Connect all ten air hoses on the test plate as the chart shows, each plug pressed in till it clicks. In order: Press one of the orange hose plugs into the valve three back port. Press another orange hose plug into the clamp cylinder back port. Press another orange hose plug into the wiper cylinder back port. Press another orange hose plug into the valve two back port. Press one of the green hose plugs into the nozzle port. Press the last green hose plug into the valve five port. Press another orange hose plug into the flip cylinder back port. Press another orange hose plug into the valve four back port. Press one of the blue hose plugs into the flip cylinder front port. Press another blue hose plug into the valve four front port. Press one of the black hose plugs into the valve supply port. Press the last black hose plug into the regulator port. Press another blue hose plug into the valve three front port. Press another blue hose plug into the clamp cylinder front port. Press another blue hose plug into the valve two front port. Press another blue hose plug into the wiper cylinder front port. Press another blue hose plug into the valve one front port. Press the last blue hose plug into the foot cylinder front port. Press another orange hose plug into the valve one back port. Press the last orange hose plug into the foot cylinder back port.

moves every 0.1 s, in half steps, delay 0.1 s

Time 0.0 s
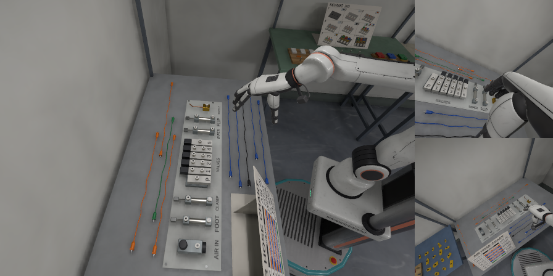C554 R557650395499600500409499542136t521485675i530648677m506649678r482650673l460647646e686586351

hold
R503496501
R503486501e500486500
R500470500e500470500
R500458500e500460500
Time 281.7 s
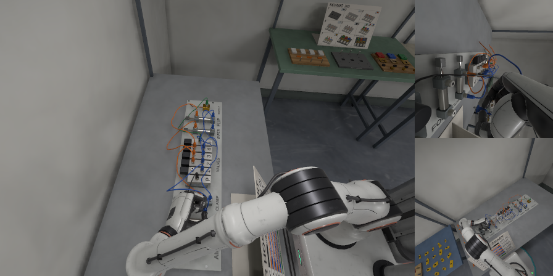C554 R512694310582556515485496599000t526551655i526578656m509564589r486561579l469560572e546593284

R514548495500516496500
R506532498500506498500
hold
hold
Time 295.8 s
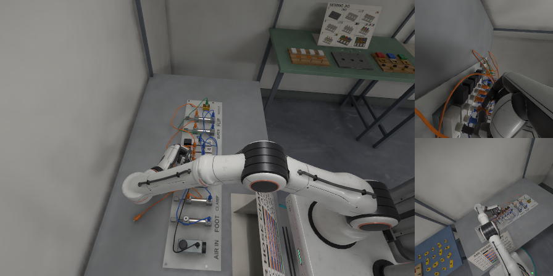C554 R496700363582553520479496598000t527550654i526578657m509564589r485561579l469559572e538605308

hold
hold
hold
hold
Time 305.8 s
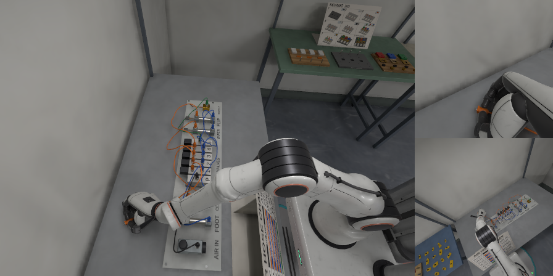C554 R432723309454584471446500584000t525549654i528577656m509562599r486557589l470557580e546591300

R502426500496492498500m500500496r500501496l500501497
R504430500488484493500m500500496r500501496l500501497
R506438500487478489500
R508440501487474485500i499487493m500500496r500501496l500501497
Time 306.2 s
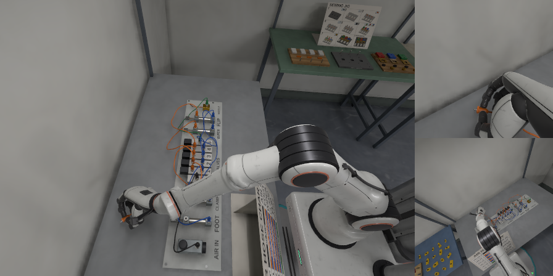C554 R433709309460583462439506579000t525549654i530577656m509562594r486558584l470558576e553581304

R516440501488468477500m500500496l500501497
R522448502492466473500
R520454505498470472500t503514493m500502498r499502498l500501498
R522468506502474470500
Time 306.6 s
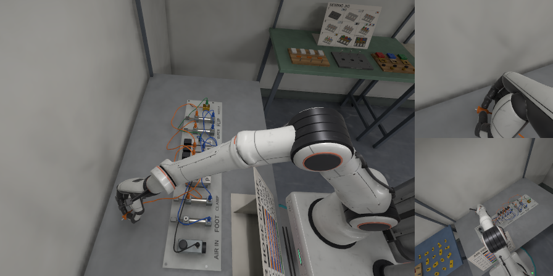C554 R438699308485586451425522563000t524550654i526577656m509563590r486559581l469559573e557577309

R526470504509474465500
R530466500515472459500
R534466498523476456500
R536472499529480452500
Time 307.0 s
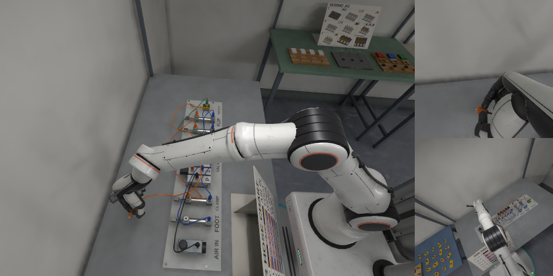C554 R446693309519590461424538552000t525550654i526577656m509564589r486560580l469560572e555579308

R540474497535488452500
R544476497539494453500
R546480495543502455500
R550484496547510457500
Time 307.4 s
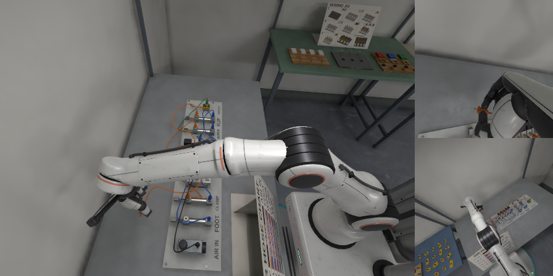C554 R457688310549586486437546562000t525550654i526577656m509564589r486560580l469560572e548587300

R555488494549518461500
R558490496551522465500
R565496494550526467500
R569502495550530471500
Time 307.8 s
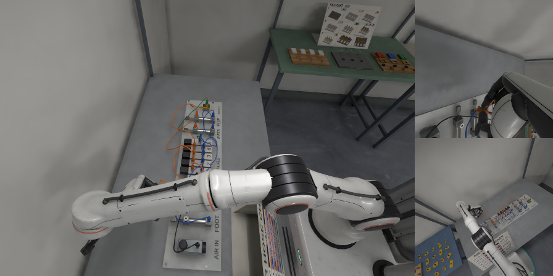C554 R470685310568574504460532586000t525550654i526577656m509564589r486560580l469560572e542597291

R581514496552532474500
R586524496550530475500
R582546496544524477500
R562566498529514480500
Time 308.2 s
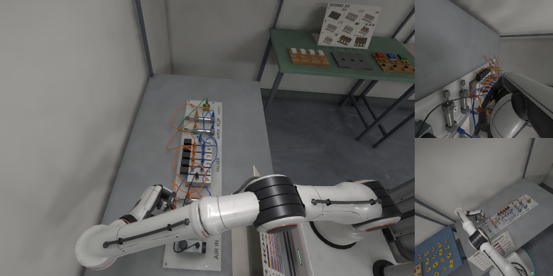C554 R487689309579560511484503599000t525550654i526577656m509564589r486560580l469560572e539606285

R540572501517508483500t502515494i503486493m500500499r500501499
R520564501
R506538502
R504514502t501516492i499485491
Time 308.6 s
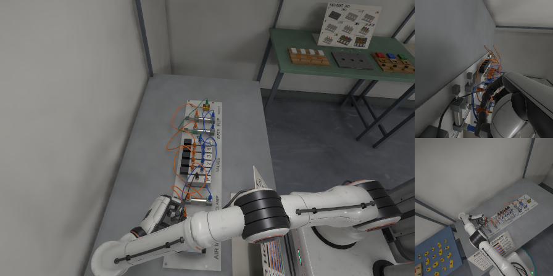C554 R492702309584553513487496599000t525549655i531576657m509564589r486561579l469560572e536617284

hold
Rt501512495i497489495
Rt501509496i495493496
hold
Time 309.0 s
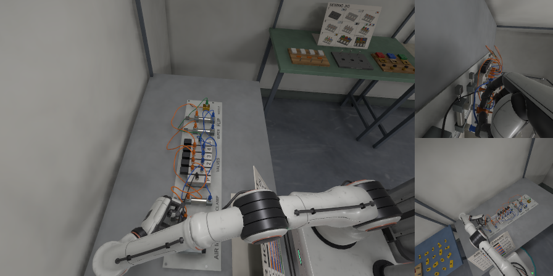C554 R492702309584553513487496599000t523549655i528576657m509564589r486561579l469560572e535617284

Ri500492495
Ri502492496
hold
hold
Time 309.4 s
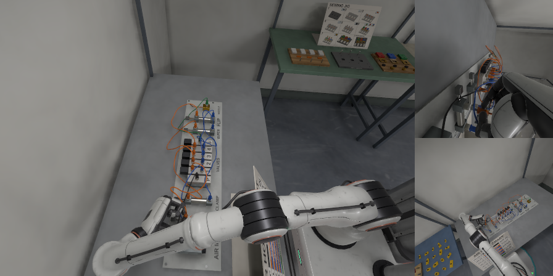C554 R492702309584553513487496599000t523549655i527576657m509564589r486561579l469560572e535617284

R504508502506500496500
R504516504513500493500
R502518502510500495500t502510496i501491495
R502514502t502511495i501489494
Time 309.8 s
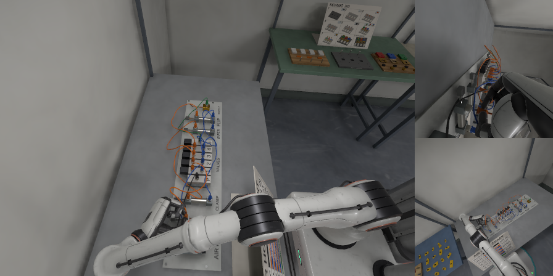C554 R492705310585550516487491599000t524549655i527576657m509564589r486561579l469560572e534623283

R504510502t502513495i502488494
R504510502t502509497i502492496
Rt502511496i502490495
Rt503512495i502488493
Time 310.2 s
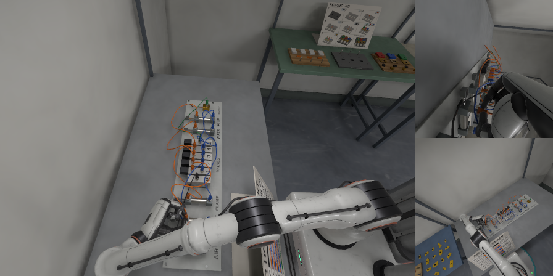C554 R492706310585550516487490599000t522550655i527577658m509564589r486561579l469560572e534624283

Rt504513494i502487492
Rt504515494i502486492
Rt504516493i502484491
R504502502t504517492i503484490
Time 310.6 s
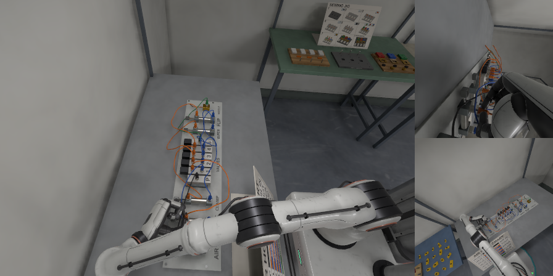C554 R492707310585550516487491599000t522550655i526577658m509564589r486561579l469560572e534624283

R504502502
hold
Rt505519491i500481488m500500501
R502506496508500501500t506525486i501476483
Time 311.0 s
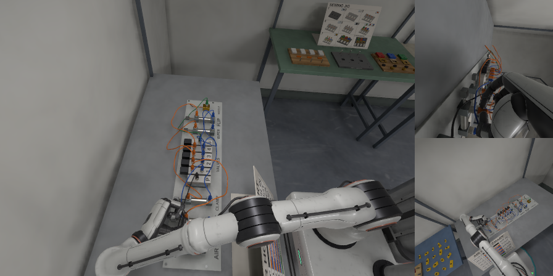C554 R492707310585550516487490599000t522550655i530577658m509564589r486561579l469560572e534624283

R500508494516500501500t506526486i502475482
R500510498512500501500i505474482
R502514500t507526486
R504518502t507526486
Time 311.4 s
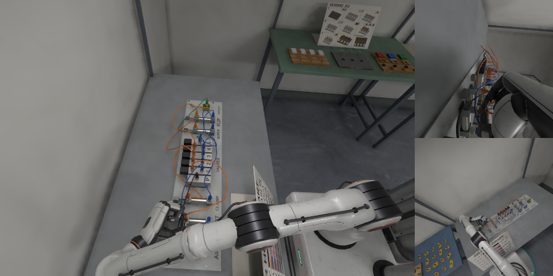C554 R491708309585550520487483598000t520551655i526577659m509564589r486561579l469560572e534629281

R506522502
hold
R506512500
hold
